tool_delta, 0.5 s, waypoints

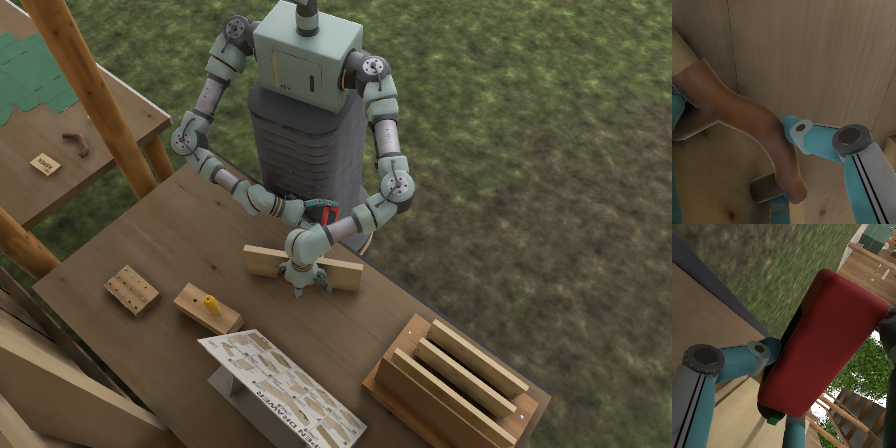R -9 1313 792, 90 43 -11, 42 -90 -12, 77, tips 0 -9 144, 58 39 150, -44 40 151. L -80 1297 566, -8 100 -5, -13 -6 -99, 82, tips 0 4 144, 59 -33 147, -63 -42 147. Base. Camera 2141, 2 86 52, 100 -2 0

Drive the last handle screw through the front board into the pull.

R495496500500498501486t500533473i479477503m516470499 L500497501501501499485t500471477i471516502m528524504 B500500500
